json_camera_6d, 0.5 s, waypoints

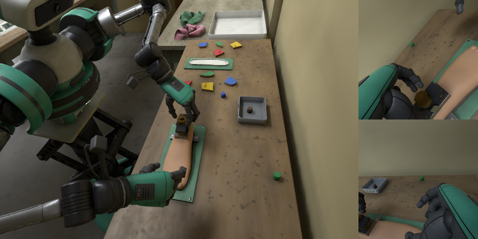R -25 122 525, 25 -9 96, 97 8 -24, 33, tips 15 14 124, 15 79 126, 6 44 74, -10 40 66, -21 40 59. L 9 -6 688, 10 71 70, -85 -31 43, 41, tips 15 -19 124, 24 -75 126, 7 -75 125, -10 -40 65, -21 -38 58. Base. Camera 595, -11 -71 -70
{"right": {"position": [-0.025, 0.122, 0.525], "rotation": [0.060, -0.993, -0.106, 0.967, 0.084, -0.241], "gripper": 0.033, "thumb": [0.015, 0.014, 0.124], "index": [0.015, 0.079, 0.126], "middle": [0.006, 0.044, 0.074], "ring": [-0.010, 0.040, 0.066], "little": [-0.021, 0.040, 0.059]}, "left": {"position": [0.009, -0.006, 0.688], "rotation": [-0.525, 0.634, -0.568, -0.846, -0.312, 0.433], "gripper": 0.041, "thumb": [0.015, -0.019, 0.124], "index": [0.024, -0.075, 0.126], "middle": [0.007, -0.075, 0.125], "ring": [-0.010, -0.040, 0.065], "little": [-0.021, -0.038, 0.058]}, "base": [0.000, 0.000, 0.000]}

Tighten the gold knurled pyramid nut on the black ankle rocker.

{"right": {"position": [-0.025, 0.122, 0.525], "rotation": [0.060, -0.993, -0.106, 0.967, 0.084, -0.241], "gripper": 0.033, "thumb": [0.015, 0.013, 0.124], "index": [0.015, 0.079, 0.126], "middle": [0.006, 0.044, 0.074], "ring": [-0.010, 0.040, 0.065], "little": [-0.021, 0.040, 0.059]}, "left": {"position": [0.009, -0.003, 0.688], "rotation": [0.617, 0.515, -0.595, -0.782, 0.480, -0.396], "gripper": 0.031, "thumb": [0.015, -0.023, 0.124], "index": [0.024, -0.068, 0.126], "middle": [0.007, -0.070, 0.125], "ring": [-0.010, -0.040, 0.066], "little": [-0.021, -0.039, 0.059]}, "base": [0.000, 0.000, 0.000]}
